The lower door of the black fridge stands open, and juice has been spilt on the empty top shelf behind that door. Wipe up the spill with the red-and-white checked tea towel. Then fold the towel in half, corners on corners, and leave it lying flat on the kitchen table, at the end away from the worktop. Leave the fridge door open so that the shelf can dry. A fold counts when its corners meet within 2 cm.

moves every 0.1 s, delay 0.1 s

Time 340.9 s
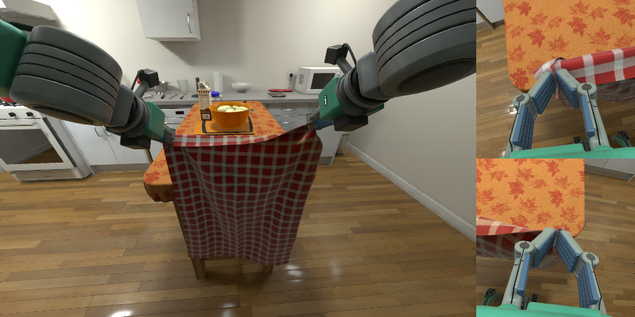C531 R546530340500564577600500500003e617471258 L457539340500564577600500500003e384474267 E500532

B505492515
B503495509
hold
hold
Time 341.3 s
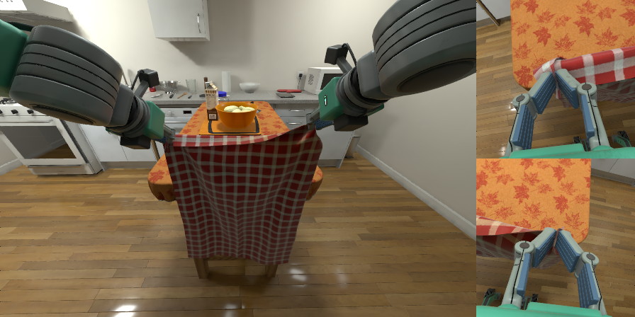C531 R546530340500564577600500500003e617471259 L457539340500564577600500500003e384474266 E500532

hold
hold
hold
hold
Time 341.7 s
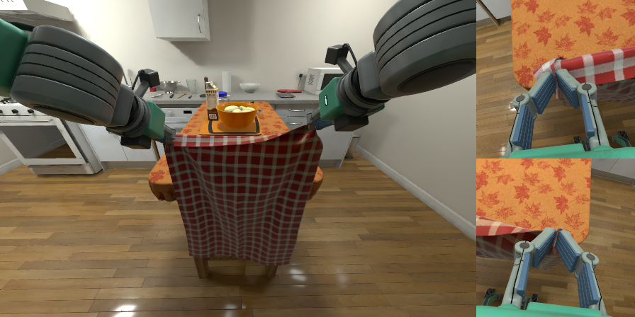C531 R546530340500564577600500500003e618471260 L458539340500564577600500500003e385474266 E500532

hold
hold
hold
hold
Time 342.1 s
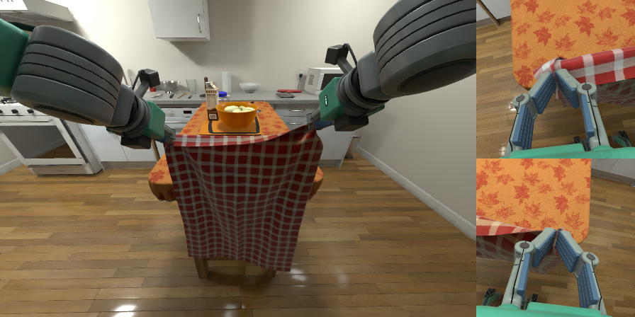C531 R546530340500564577600500500003e618471260 L458539340500564577600500500003e385474266 E500532

hold
hold
hold
hold
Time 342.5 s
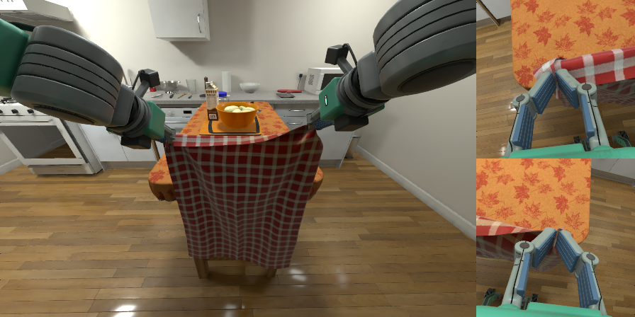C531 R546530340500564577600500500003e618471260 L458539340500564577600500500003e385474266 E500532

hold
hold
hold
hold
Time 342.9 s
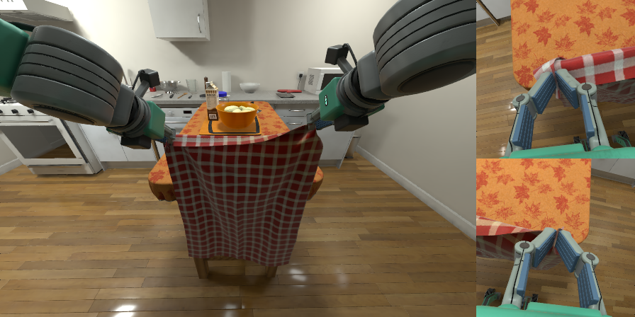C531 R546530340500564577600500500003e618471260 L458539340500564577600500500003e385474266 E500532

hold
hold
hold
hold
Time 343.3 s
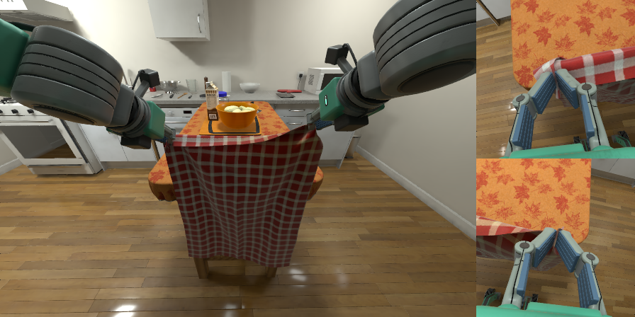C531 R546530340500564577600500500003e618471260 L458539340500564577600500500003e385474266 E500532

hold
hold
hold
hold
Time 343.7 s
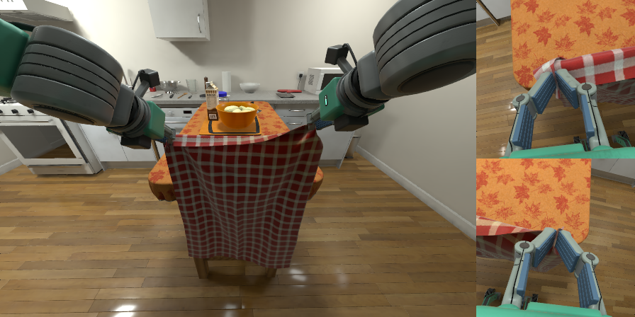C531 R546530340500564577600500500003e618471260 L458539340500564577600500500003e385474266 E500532

B502500501
B511500501
B525500502
B539501504
